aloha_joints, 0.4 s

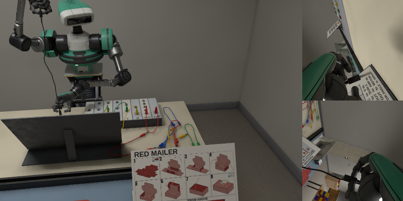R joints 110 20 -29 76 68 -89 -63, 551 -93 680, 90 1 -44, -1 100 1, 3, tips 18 34 107, 20 57 107, 6 46 62, -10 43 56, -22 42 50. L joints 44 20 -52 96 36 -36 -68, 585 -78 125, 88 -14 -45, 16 99 2, 21, tips 17 -22 106, 17 -72 107, 6 -44 74, -10 -41 66, -22 -39 59. Torso joints 264. Base. Camera 1956 280 924, -87 11 -48, 12 99 0
[0.761, 0.342, -0.909, 1.676, 0.630, -0.631, -1.183, 0.22, 0.017, -0.022, 0.106, 0.017, -0.072, 0.107, 0.006, -0.044, 0.074, -0.010, -0.041, 0.066, -0.022, -0.039, 0.059, 1.925, 0.344, -0.507, 1.331, 1.194, -1.556, -1.102, 0.03, 0.018, 0.034, 0.107, 0.020, 0.057, 0.107, 0.006, 0.046, 0.062, -0.010, 0.043, 0.056, -0.022, 0.042, 0.050, 0.264, 0.000, 0.000, 0.000]

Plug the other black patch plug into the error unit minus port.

[0.794, 0.321, -0.916, 1.627, 0.657, -0.620, -1.201, 0.12, 0.018, -0.027, 0.106, 0.017, -0.063, 0.107, 0.006, -0.044, 0.074, -0.010, -0.041, 0.066, -0.021, -0.039, 0.060, 1.926, 0.344, -0.508, 1.331, 1.194, -1.556, -1.101, 0.00, 0.019, 0.040, 0.104, 0.020, 0.051, 0.104, 0.006, 0.046, 0.062, -0.010, 0.043, 0.055, -0.022, 0.042, 0.050, 0.264, 0.000, 0.000, 0.000]
